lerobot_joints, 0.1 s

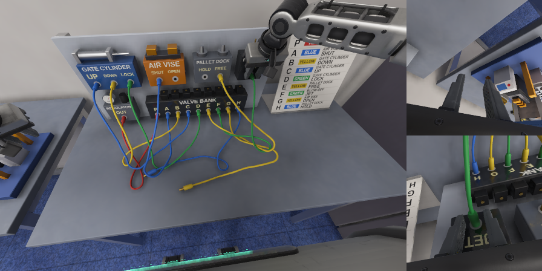R joints 95 46 -96 88 75 -69 46, 590 -243 222, 44 0 -90, 0 100 0, 30. L joints 83 86 -91 117 58 -72 72, 430 450 180, 41 29 -87, -57 82 0, 30. Torso joints 468. Base. Head -7 52. Camera 115 -9 514, 61 -8 -79, -12 -99 0
{"right_j1.pos": 95.2, "right_j2.pos": 45.7, "right_j3.pos": -96.0, "right_j4.pos": 88.0, "right_j5.pos": 75.4, "right_j6.pos": -68.7, "right_j7.pos": 45.5, "right_grip.pos": 27, "left_j1.pos": 82.7, "left_j2.pos": 86.4, "left_j3.pos": -90.6, "left_j4.pos": 116.6, "left_j5.pos": 57.5, "left_j6.pos": -72.0, "left_j7.pos": 71.6, "left_grip.pos": 28, "t1.pos": 467.6, "forward.pos": 0.0, "left.pos": 0.0, "turn_left.pos": 0.0, "pan.pos": -7.0, "tilt.pos": 52.0}

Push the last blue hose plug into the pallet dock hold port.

{"right_j1.pos": 95.9, "right_j2.pos": 46.6, "right_j3.pos": -95.7, "right_j4.pos": 89.5, "right_j5.pos": 75.6, "right_j6.pos": -69.6, "right_j7.pos": 46.0, "right_grip.pos": 27, "left_j1.pos": 82.7, "left_j2.pos": 86.5, "left_j3.pos": -90.6, "left_j4.pos": 116.6, "left_j5.pos": 57.5, "left_j6.pos": -72.0, "left_j7.pos": 71.6, "left_grip.pos": 28, "t1.pos": 467.6, "forward.pos": 0.2, "left.pos": 0.0, "turn_left.pos": 0.0, "pan.pos": -7.0, "tilt.pos": 51.8}
